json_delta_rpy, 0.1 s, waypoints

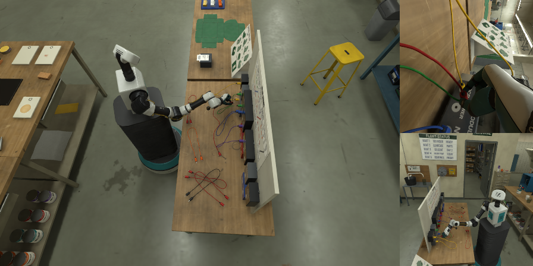R 699 -146 85, 72 -24 -65, 32 95 0, 2, tips 14 35 123, 16 60 125, 7 45 62, -10 43 56, -22 42 51. Base. Camera 207 -1106 1562, 10 46 -88, 95 -30 -5

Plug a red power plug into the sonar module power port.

{"arm": {"position": {"x": 23.2, "y": -13.7, "z": -24.5}, "rotation": {"roll": 0.0, "pitch": -0.1, "yaw": 0.5}, "grip": 0.00, "thumb": {"thumb_x": 5.5, "thumb_y": 33.4, "thumb_z": -16.8}, "index": {"index_x": 5.6, "index_y": -33.4, "index_z": -17.4}, "ring": {"ring_x": -0.4, "ring_y": -0.5, "ring_z": 0.5}, "little": {"little_x": 0.8, "little_y": -1.0, "little_z": 0.7}}, "base": {"forward": -0.2, "left": 0.2, "turn_left": 0.0}}
